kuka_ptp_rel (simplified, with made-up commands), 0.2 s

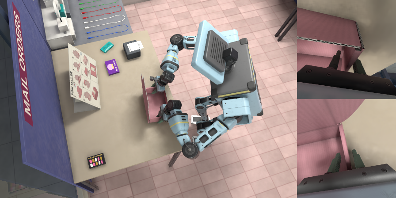R joints 98 21 -83 104 44 -87 70, 540 -37 42, 45 4 -89, 18 -98 5, 36. L joints 95 42 -82 122 -137 95 -94, 495 192 38, 43 15 -89, -18 98 8, 36. Torso joints 378. Base. Camera 600 803 1682, -2 -42 -91, -100 -2 3

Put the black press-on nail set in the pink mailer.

R: PTP_REL {A1 2.02, A2 0.70, A3 2.65, A4 5.40, A5 2.98, A6 -5.35, A7 1.79}
L: PTP_REL {A1 2.70, A2 -0.32, A3 2.45, A4 4.72, A5 4.40, A6 5.43, A7 2.23}
